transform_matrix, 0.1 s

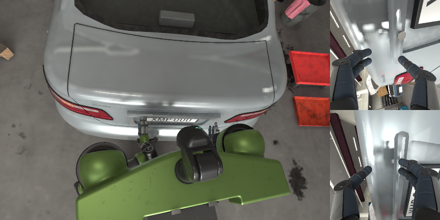R 279 -422 1065, 98 -19 -1, -2 -5 -100, 59, tips 0 -39 145, 12 38 146, -12 38 146. L 360 41 1066, 98 1 -18, -18 22 -96, 59, tips 0 39 145, 12 -38 146, -12 -38 146. Camera 25 152 2325, 30 -20 -93, -17 -97 16
right matrix: -0.188 -0.022 0.982 0.279 -0.981 -0.045 -0.189 -0.422 0.049 -0.999 -0.013 1.065; gripper: 0.059; thumb: 0.000 -0.039 0.145; index: 0.012 0.038 0.146; middle: -0.012 0.038 0.146
left matrix: -0.029 -0.179 0.983 0.360 -0.974 0.224 0.012 0.041 -0.223 -0.958 -0.181 1.066; gripper: 0.059; thumb: 0.000 0.039 0.145; index: 0.012 -0.038 0.146; middle: -0.012 -0.038 0.146

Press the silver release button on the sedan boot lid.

right matrix: -0.265 0.006 0.964 0.290 -0.964 0.015 -0.265 -0.423 -0.016 -1.000 0.002 1.026; gripper: 0.060
left matrix: -0.122 -0.122 0.985 0.352 -0.946 0.314 -0.078 0.011 -0.299 -0.942 -0.154 1.056; index: 0.012 -0.038 0.147; middle: -0.012 -0.038 0.147
